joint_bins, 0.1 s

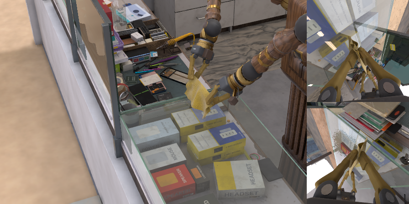R joints 111 54 53 119 -125 -31 -11, 517 -176 214, 56 40 -72, -79 0 -61, 2. L joints 127 3 35 111 -147 -25 56, 518 -11 212, 57 -37 -73, 79 0 61, 2. Torso joints 439. Camera 1174 1350 1365, -24 -76 -61, -94 34 -5

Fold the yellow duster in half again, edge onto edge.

118 134 132 137 107 122 139 0 123 128 130 137 120 111 133 0 128
